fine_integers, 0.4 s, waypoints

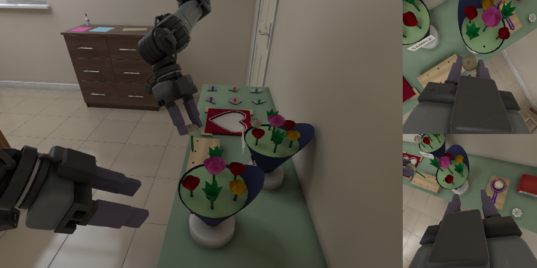R 428 -209 280, 49 58 -65, 77 -64 0, 50. L 370 58 240, 53 -20 -82, -34 -94 0, 36. Base. Camera 620 -358 559, -38 72 -58, 88 47 0
42811,-20871,27978,-23298,-10868,-10778,4969,37006,5770,24025,28592,-5021,8887,3593,0,0,0

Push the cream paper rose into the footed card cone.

42812,-20903,27992,-23299,-10871,-10779,4969,41199,-222,24383,28758,-4564,8921,3404,-3,24,0
